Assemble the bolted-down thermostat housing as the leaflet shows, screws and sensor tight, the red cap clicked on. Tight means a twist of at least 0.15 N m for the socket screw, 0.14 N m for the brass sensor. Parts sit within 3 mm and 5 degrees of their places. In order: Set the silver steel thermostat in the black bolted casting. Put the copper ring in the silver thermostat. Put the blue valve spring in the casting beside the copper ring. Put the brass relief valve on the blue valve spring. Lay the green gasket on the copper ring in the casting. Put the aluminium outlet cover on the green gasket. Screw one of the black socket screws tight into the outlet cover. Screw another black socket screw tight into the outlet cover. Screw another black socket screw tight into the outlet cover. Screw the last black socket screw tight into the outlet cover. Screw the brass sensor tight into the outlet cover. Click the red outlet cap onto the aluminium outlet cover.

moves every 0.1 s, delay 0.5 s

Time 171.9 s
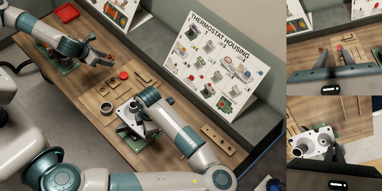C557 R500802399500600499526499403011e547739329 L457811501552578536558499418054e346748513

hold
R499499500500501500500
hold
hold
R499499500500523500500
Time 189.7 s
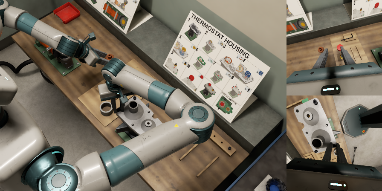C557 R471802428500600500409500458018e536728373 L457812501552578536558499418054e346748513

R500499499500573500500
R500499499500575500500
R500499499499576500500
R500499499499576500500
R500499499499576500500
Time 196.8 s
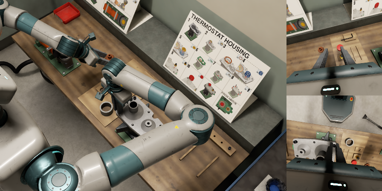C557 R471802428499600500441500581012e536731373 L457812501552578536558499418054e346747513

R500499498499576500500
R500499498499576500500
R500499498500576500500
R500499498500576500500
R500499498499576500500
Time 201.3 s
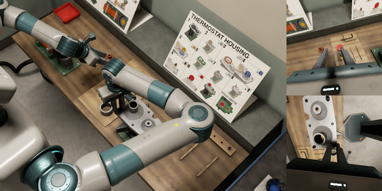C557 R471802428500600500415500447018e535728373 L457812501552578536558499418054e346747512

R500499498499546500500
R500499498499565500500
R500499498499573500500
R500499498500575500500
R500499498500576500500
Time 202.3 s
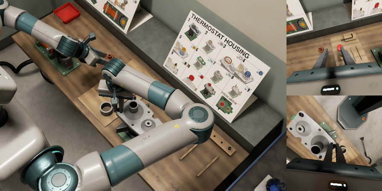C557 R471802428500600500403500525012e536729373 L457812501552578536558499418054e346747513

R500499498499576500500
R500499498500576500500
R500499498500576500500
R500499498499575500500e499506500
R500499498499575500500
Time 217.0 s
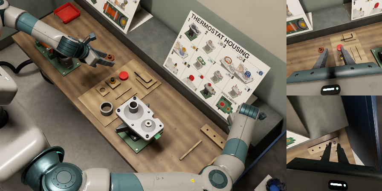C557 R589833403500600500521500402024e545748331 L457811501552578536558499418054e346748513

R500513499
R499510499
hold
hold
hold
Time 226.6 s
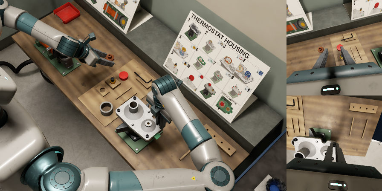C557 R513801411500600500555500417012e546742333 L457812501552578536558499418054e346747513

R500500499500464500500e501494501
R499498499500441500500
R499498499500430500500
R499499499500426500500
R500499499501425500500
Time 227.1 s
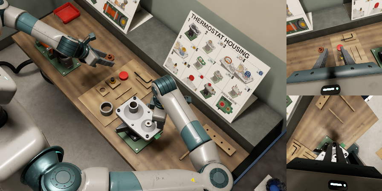C557 R514802411500600500469500405021e546745332 L457812501552578536558499418054e346747513

R500499499501424500500e501492501
R500499499501424500500
R499499499500424500500
R499499499500424500500
R499499499500424500500
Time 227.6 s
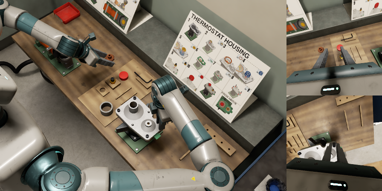C557 R513802411500600500547500412019e546742333 L457811501552578536558499418054e346747513

R500499499500424500500e501493501
R500499499501425500500
R500499499501425500500
R499500499500425500500
R499499499500424500500
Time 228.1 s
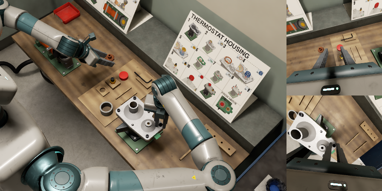C557 R514802411500600500599500486019e547740333 L457811501552578536558499418054e346747513

R499499499500424500500e501492501
R499499499500424500500
R499499499500424500500
R499499499500424500500
R500499499500424500500
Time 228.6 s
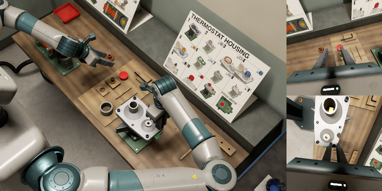C557 R514802411500600501563499578019e547737332 L457811501552578536558499418054e346747513

R500499499500424500500
R500499499500424500500e500494503
R499499499500424500500
R499499499501425500500
R499499499501439500500
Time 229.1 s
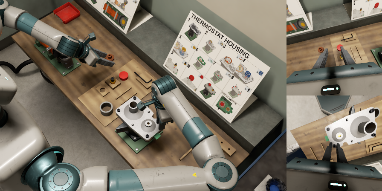C557 R513802411500600500455500589019e547735333 L457811501552578536558499418054e346747513

R500500499500461500481
R500499499500496499500
R499500499500530499500
R499500499500556500500e500503500
R499500499500569500500
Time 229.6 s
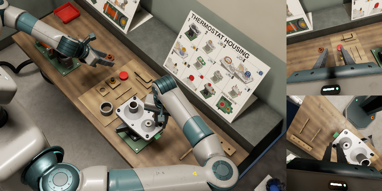C557 R514802411500600500401500517019e547733333 L457811501552578536558499418054e346747513

R499500499500574500500
R500500499500575500500
R500499499500576500500
R500499499500576500500e499505502
R500499499500576500500
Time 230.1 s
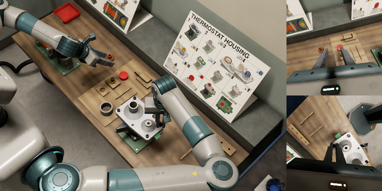C557 R514802411500600500401500512012e547733333 L457812501552578536558499418054e346747513

R500499499500576500500
R500499499500576500500
R500499499500576500500e500503500
R500499499500576500500
R500499499500576500500
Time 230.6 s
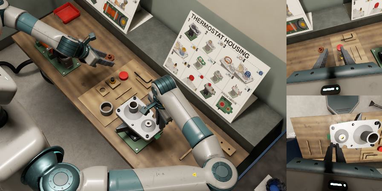C557 R513802411500600500469500595012e547735333 L457811501552578536558499418054e346747513

R500499498500576500500
R500499498500575500500
R500499498500575500500
R499499498500576500500
R499499498500576500500
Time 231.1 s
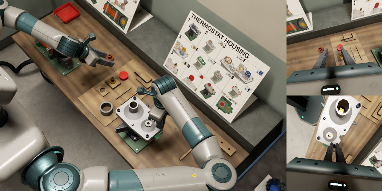C557 R513802411500600500558500582012e547737333 L457812501552578536558499418054e346748513

R499499498500576500500e499505501
R499499498500576500500
R499499498500576500500
R499499498500576500500
R499499498500576500500
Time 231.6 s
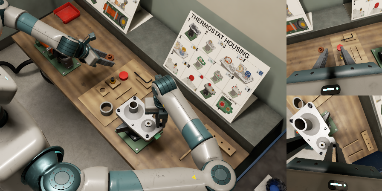C557 R514802411500600501598500482012e547740332 L457812501552578536558499418054e346748513

R499499498500576501500e498507502
R499499498500565501500
R499499499500543500500
R499499499500522500500
hold
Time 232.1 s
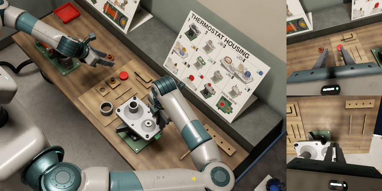C557 R514802411501600501543500410012e546742332 L457812501552578536558499418054e346747513

hold
hold
R499499499500477500510
R499499499500454500506
R499499499500435500500
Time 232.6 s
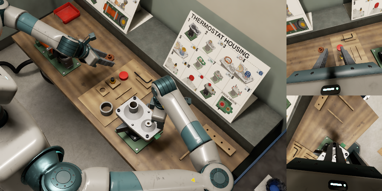C557 R514802411501600501468501405012e546744332 L457812501552578536558499418054e346747513

R500499499500427500500e502491500
R500499499500425500500
R500499499500424500500
R500499499500424500500
R500499499500424500500
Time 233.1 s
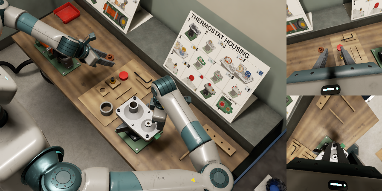C557 R513802411500600501492501400018e546744332 L457811501552578536558499418054e346747512

R500499499500425500500
R499499499501425500500e501492500
R499499499501424500500
R499499498501424500500
R499499499500424500500
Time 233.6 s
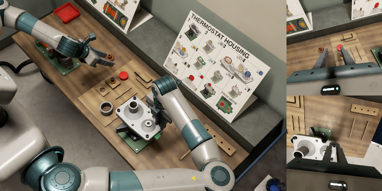C557 R514802411500600500581500442018e547741333 L457812501552578536558499418054e346748513

R499499499500424500500
R499499499500424500500
R500499499500424500500e501493501
R500499499500424500500
R500499499500424500500
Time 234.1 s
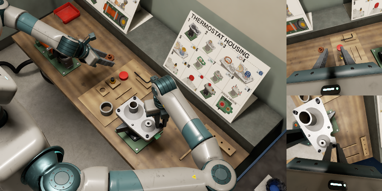C557 R514802411500600501591499540018e547738332 L457811501552578536558499418054e346747512

R499499499500424500500
R499499499500425500500
R499499499500425500500e501493501
R499499499501424500500
R500499499501424500500
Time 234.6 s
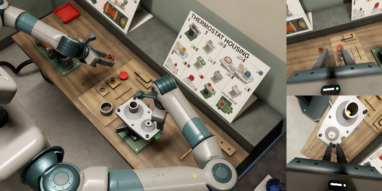C557 R514802411500600500511500599018e547736333 L457812501552578536558499418054e346748513

R500499499500424500500
R500499499500426499500
R499499499500443499500
R499500499500467500482
R499499499500503500500
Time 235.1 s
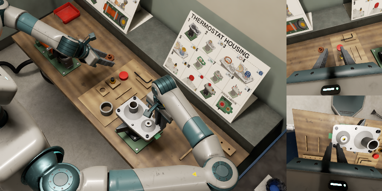C557 R514802411500600500427500568018e547734333 L457812501552578536558499418054e346748513

R499499499500536500500e500500501
R499499499500559500500
R499499499500571500500
R499499499500574500500
R500499499500575500500
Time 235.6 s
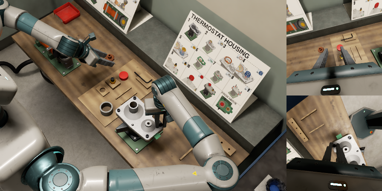C557 R514802411500600500401500487013e548733333 L457812501552578536558499418054e346748513

R500499499500576500500e499505502
R500499499500576500500
R500499499500576500500
R500499499500576500500
R500499499500576500500e499505502
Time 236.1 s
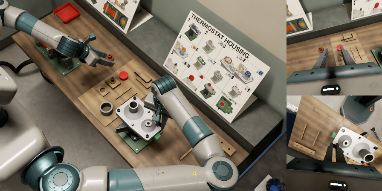C557 R514802411500600500421500562012e547734333 L457812501552578536558499418054e346747513

R500499499500576500500
R500499499500576500500
R500499499500576500500
R500499499500576500500
R500499498500576500500e499505501
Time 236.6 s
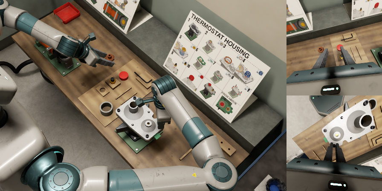C557 R513802411500600500513500599012e547737333 L457812501552578536558499418054e346747513

R500499498500576500500
R499499498500576500500
R499499498500576500500
R499499498500576500500
R499499498500575500500e499505501
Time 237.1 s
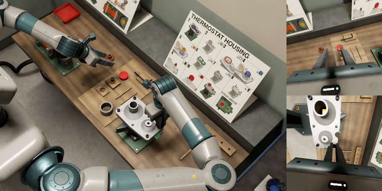C557 R514802411500600500592500538012e547739333 L457812501552578536558499418054e346747513

R499499498500575500500
R499499498500576500500
R499499498500576500500
R499499499500576500500
R499499499500561500500
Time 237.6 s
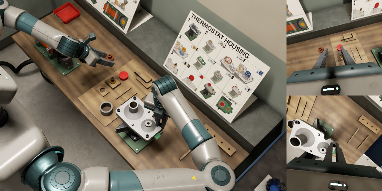C557 R514802411500600500586500448012e546741332 L457812501552578536558499418054e346747513

R499499499500539500510
R499499499500504500506
R499499499500470500500e501494501
R500499499500444500500
R500499499500431500500
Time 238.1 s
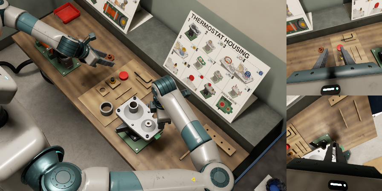C557 R514802411501600501499501400012e546744332 L457812501552578536558499418054e346747513

R500499499500426500500
R499499499500425500500
R499499499500424500500
R499499499500424500500e501493502
R500499499500424500500
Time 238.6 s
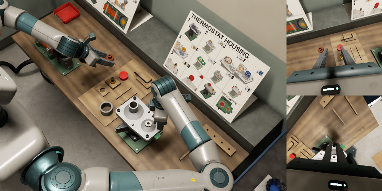C557 R513802411501600501495501400018e546744333 L457811501552578536558499418054e346747512

R500499498500424500500
R500500498500424500500
R499499499501424500500e501492500
R499499499501424500500
R499499499500424500500
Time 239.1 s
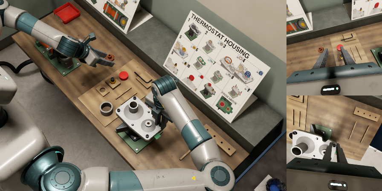C557 R513802411500600500588500452018e547740333 L457812501552578536558499418054e346747513

R499500499500424500500
R499499499500424500500
R500499500500425500500
R500499499500425500500e501492501
R500499499500424500500
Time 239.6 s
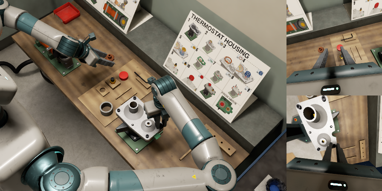C557 R514802411501600501591499542018e547738332 L457811501552578536558499418054e346747513

R499499499500424500500
R499499499500424500500
R499499499500424500500
R500499499500424500500
R500499499500424500500e500494503
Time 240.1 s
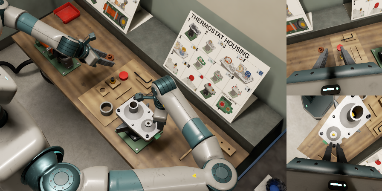C557 R514802411500600500510499600018e547736332 L457812501552578536558499418054e346747513

R500499499500424500500
R499499499500435500500
R499499499501457500500
R499499499501478500500
hold
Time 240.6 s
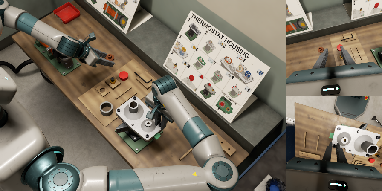C557 R514802411500600500419500559018e547734333 L457812501552578536558499418054e346747513

hold
hold
hold
R499499499500523500482
R499499499500546500500
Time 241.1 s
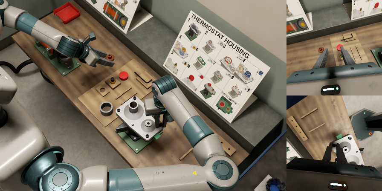C557 R514802411500600500401500484018e548732332 L457812501552578536558499418054e346747513

R499499499500565500500
R499499499500573500500e499504503
R500499499500575500500
R500499499500576500500
R500499499500576500500
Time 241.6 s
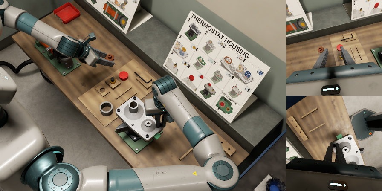C557 R514802411500600501400500493012e548732332 L457812501552578536558499418054e346747512

R500499499500576500500e499503503
R500499499500576500500
R500499499500576501500
R500499499500576501500
R500499499500576500500
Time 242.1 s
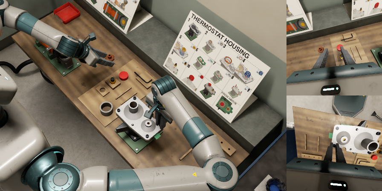C557 R514802411501600501448500585012e547735332 L457812501552578536558499418054e346748513

R500499499500576500500
R500499499500576500500e499504502
R500499499500575500500
R500499498500575500500
R499499498500576500500
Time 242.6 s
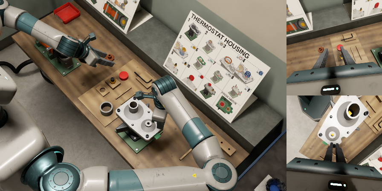C557 R514802411500600501538499593012e547736332 L457812501552578536558499418054e346747513

R499499498500576500500
R499499498500576500500
R499499498500576500500e499506501
R499499498500576500500
R499499498500576500500
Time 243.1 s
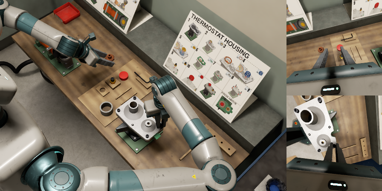C557 R514802411500600500600500504012e547739332 L457812501552578536558499418054e346747512

R499499499500576500500
R499499499500576500500
R499499499500574500500e499506502
R499499499500557501500
R499499498500533501510
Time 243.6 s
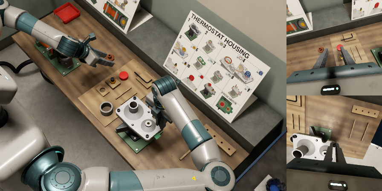C557 R514802411500600501563500422012e546741332 L457812501552578536558499418054e346747513

R499499498500496500506
R499499499500464500500
R500499499500440500500
R500499500500430500500
R500499499500426500500e501493501
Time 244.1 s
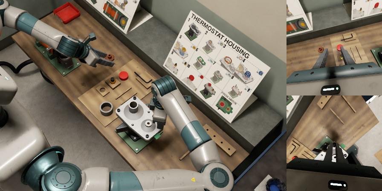C557 R514802411501600501473501404012e546744333 L457812501552578536558499418054e346748513

R500499499500425500500
R499499499500424500500
R499499499501424500500
R499499499501424500500e501492501
R499500498500424500500
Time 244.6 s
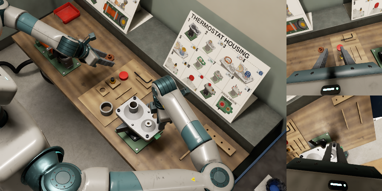C557 R514802411500600500528500404018e546743332 L457812501552578536558499418054e346748513

R500500498500424500500
R500499499500424500500
R500498500501424500500
R499499499500424500500e501493501
R499499499500424500500
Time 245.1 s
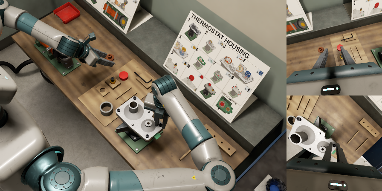C557 R513802411500600500597500475018e547740333 L457812501552578536558499418054e346747512

R499499499500424500500
R499499499500424500500
R499499499500424500500
R500500499500424500500e501494500
R500499499500425500500
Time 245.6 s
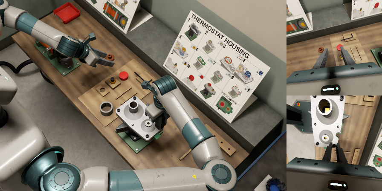C557 R514802411501600500562500578018e547737333 L457811501552578536558499418054e346747513

R500499499500425500500
R499499499500424500500
R499499499500424500500
R499499499500424500500e501492501
R499499499500425500500
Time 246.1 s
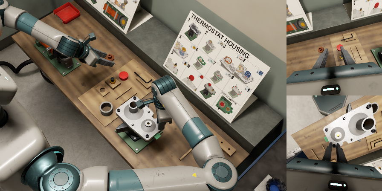C557 R514802411500600500464500593018e547735333 L457811501552578536558499418054e346747513

R499500498500439500500
R500499499500461500482
R500499499501496500500
R499499499501531500500
R499499499500557500500
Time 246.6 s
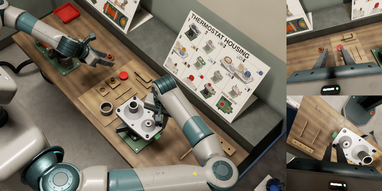C557 R513802411500600500401500517018e548733333 L457812501552578536558499418054e346747513

R499499499500571500500
R500499499500576500500
R500499499500577500500e499505502
R500499499500578500500
R500499499500578500500
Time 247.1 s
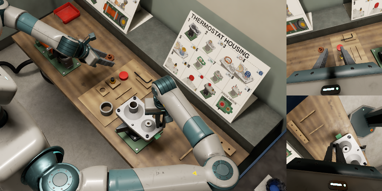C557 R514802411500600501400500504012e548732332 L457812501552578536558499418054e346747513

R500499499500578500500
R500499499500578500500e499505502
R500499499500578500500
R500499499500578500500
R500499499500578500500
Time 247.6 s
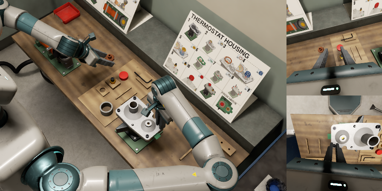C557 R513802411500600500452500588012e547735333 L457812501552578536558499418054e346747513

R500499498500578500500e499503502
R500499498500578500500
R500499498500578500500
R500499498500578500500
R500499498500578500500
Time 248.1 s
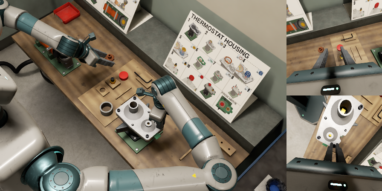C557 R513802411500600500563499578012e547738333 L457812501552578536558499418054e346747513

R499499498500577500500
R499499498500561500500
R499499498500538500500
hold
hold
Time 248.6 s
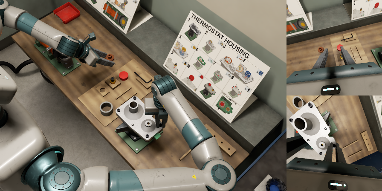C557 R514802411501600500598500483012e547740332 L457812501552578536558499418054e346747513

hold
hold
R499499498500521500500
R499499498500543500500e500501501
R499499498500561500500
